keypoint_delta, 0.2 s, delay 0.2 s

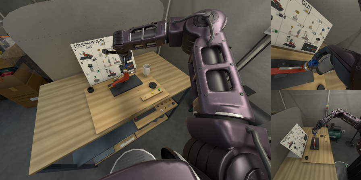R -67 330 475, 0 100 1, 3 -1 100, 19, tips 13 24 105, 20 55 105, 5 56 105, -8 35 47, -18 35 43. Base. Camera 1380, 0 77 64, 100 0 0

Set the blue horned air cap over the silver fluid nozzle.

R500507500501499515499500486t500505499i500498499m500497500r500501500l500500500 B500500500
